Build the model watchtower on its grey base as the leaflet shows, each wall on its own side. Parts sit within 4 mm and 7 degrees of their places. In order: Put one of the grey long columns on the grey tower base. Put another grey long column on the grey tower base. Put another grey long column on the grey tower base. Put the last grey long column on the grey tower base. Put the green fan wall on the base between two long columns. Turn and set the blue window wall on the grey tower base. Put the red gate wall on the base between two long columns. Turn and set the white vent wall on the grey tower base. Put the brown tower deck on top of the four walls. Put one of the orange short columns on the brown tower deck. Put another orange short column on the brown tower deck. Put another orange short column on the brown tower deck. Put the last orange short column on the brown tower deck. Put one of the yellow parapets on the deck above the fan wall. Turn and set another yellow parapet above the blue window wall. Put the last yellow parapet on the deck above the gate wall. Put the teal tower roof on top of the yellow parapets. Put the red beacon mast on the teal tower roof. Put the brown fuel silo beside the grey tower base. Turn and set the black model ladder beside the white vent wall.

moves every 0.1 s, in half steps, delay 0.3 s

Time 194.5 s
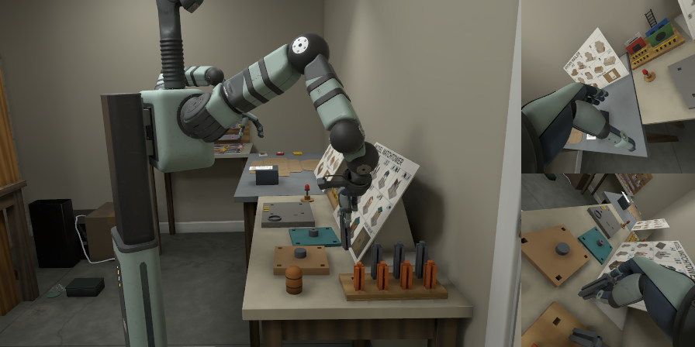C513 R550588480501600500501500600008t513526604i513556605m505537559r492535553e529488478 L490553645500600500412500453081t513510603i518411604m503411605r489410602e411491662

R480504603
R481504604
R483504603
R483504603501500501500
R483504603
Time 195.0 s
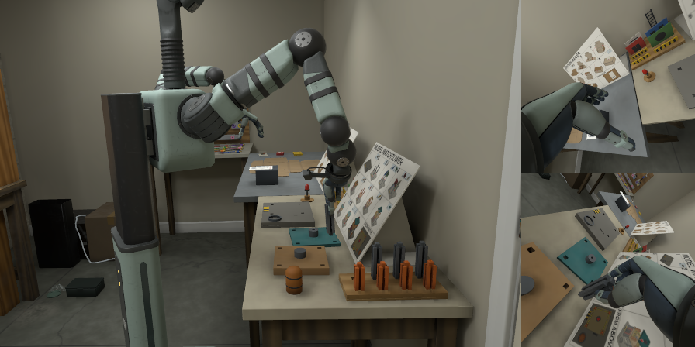C513 R546590509501600500502500600008t513526604i513556605m505537559r492535553e530483498 L490553645500600500412500453081t513510603i518411604m503411605r489410602e411491662

R483504603500502500500
R480504603
R480504603
R481504602
R484504602
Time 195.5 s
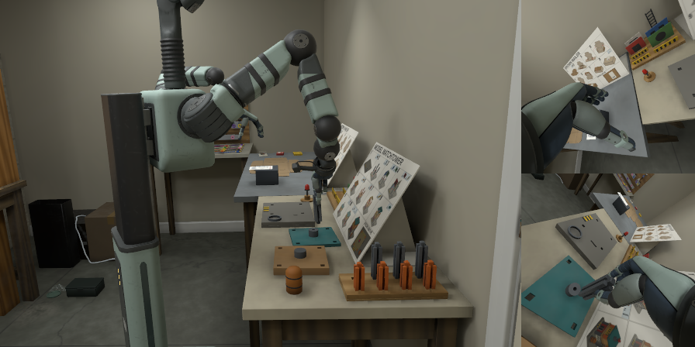C513 R541591538500600500502500600008t513526604i513556605m505537559r492535553e527481517 L490553646500600500412500453081t513510603i518411604m503411605r489410602e411491662

R483504603
R483504600
R483504595e474510548
R485508585e493508521 L497498497
R491512559500502500500e508512503
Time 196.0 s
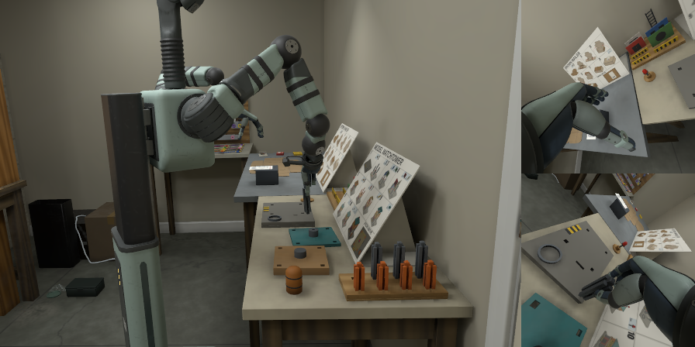C513 R536593570501600500502500600008t513526604i513556605m505537559r492535553e517482538 L490554646500600500412500453081t513510603i518411604m503411605r489410602e411491662

R495514532e510516502
R497510514
hold
hold
hold
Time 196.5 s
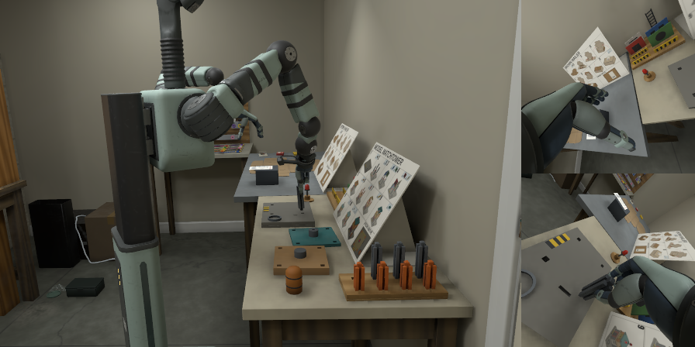C513 R534596584500600499503501600008t513526604i513556605m505537559r492535553e517484541 L490554646500600500412500453081t513510603i518411604m503411605r489410602e411491662

hold
hold
R502498493
R503500492
hold
hold
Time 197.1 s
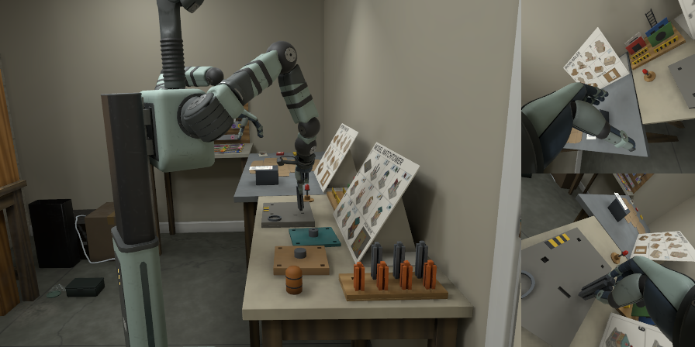C513 R534596585500600500503500600008t513526604i513556605m505537559r492535553e517485542 L490553646500600500412500453081t513510603i518411604m503411605r489410602e410491662

R499498499
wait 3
R503500497504502501500
R504502499507506504500
R506504497507508504500
R504504499507508504500
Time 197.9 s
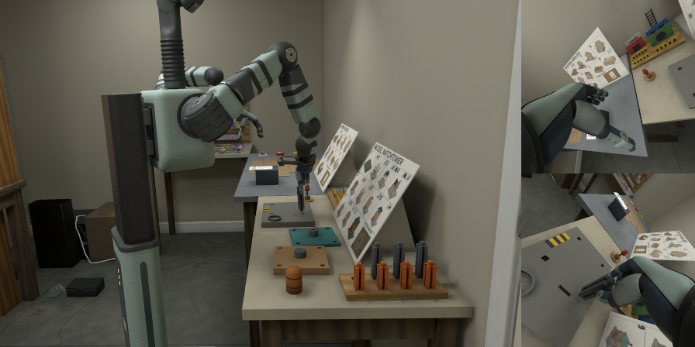C513 R534596584500600500503500600008t513526604i513556605m505537559r492535553e517485542 L490554646500600500412500453081t513510603i518411604m503411605r489410602e410491662

R504502499507508504500
R503502500506506503500
R501504499503504503500
R500506497
R499508499
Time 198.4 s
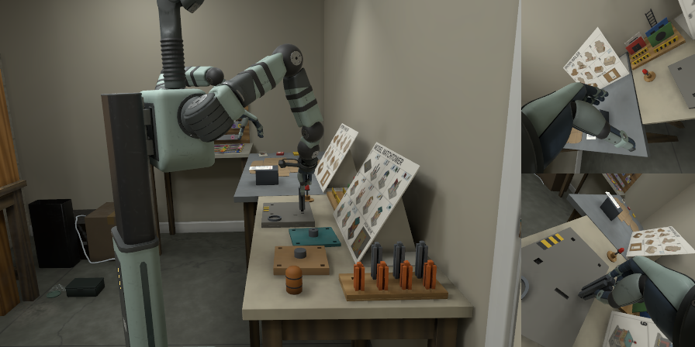C513 R536597585497600506510494599008t513526604i513556605m505537559r492535553e521487539 L490554646500600500412500453081t513510603i518411604m503411605r489410602e410491662

R499510499
R499510499
R500508497
R500506497
R500506497
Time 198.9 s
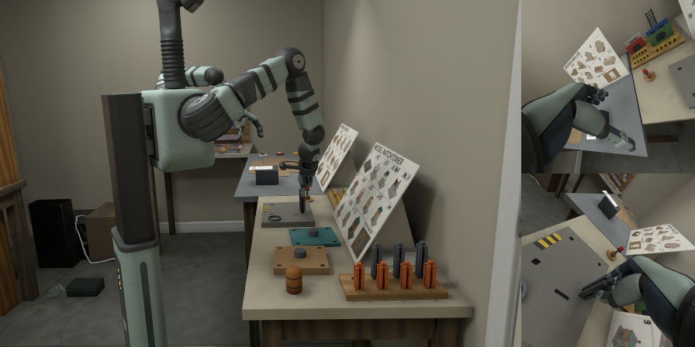C513 R536600585495600507512494599008t513526604i513556605m505537559r492535553e522490539 L490554646500600500412500453081t513510603i518411604m503411605r489410602e410491662

hold
hold
hold
hold
hold
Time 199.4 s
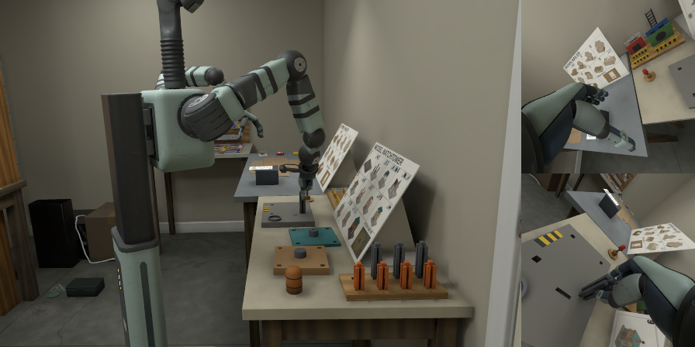C513 R536601585496600507512493599007t513526604i513556605m505537559r492535553e523491539 L490553646500600500412500453081t513510603i518411604m503411605r489410602e410491662

R497500497
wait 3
R499498499t500501500i500498500
Rt501500500i500499500
Rt500499500i500501500
hold
Rt500499500i500502500
R500498497t500498500i500502500
R500496497t500494500i500504500m500500501
R500492497i500503500m500500502r500500501
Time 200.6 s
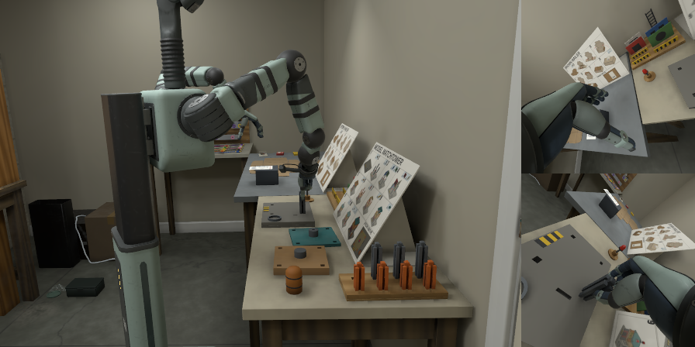C513 R536601585495600507512494599009t513525604i513557606m505537559r492535553e523491539 L490554646500600500412500453081t513510603i518411604m503411605r489410602e410491662

R497476497t500496500r500499502
R499456496t500498500m500500502
R500434494
R502420487t500499500r500500501
R508430459m500500501
